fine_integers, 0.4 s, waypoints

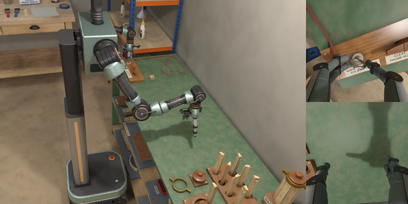R 530 -365 142, 0 0 -100, 0 100 0, 126, tips 0 -75 146, 12 74 147, -12 74 147. L 369 560 68, 0 0 -100, -34 -94 0, 38, tips 0 28 145, 12 -27 147, -12 -27 147. Base. Camera -105 -1415 1246, 27 73 -62, 96 -28 9
52950,-36526,14157,2,-31396,-9,12610,0,-7492,14557,1151,7367,14673,-1152,7367,14672,36879,55959,6804,-30952,5346,-5,3841,0,2844,14540,1151,-2694,14680,-1151,-2720,14685,0,0,0

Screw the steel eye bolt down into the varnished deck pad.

52939,-36497,14166,2,-31402,5,12610,0,-7487,14559,1151,7360,14675,-1152,7360,14675,36851,56114,6753,-31169,3771,-30,2699,0,2165,14441,1152,-2128,14580,-1152,-2152,14583,-1,1,2
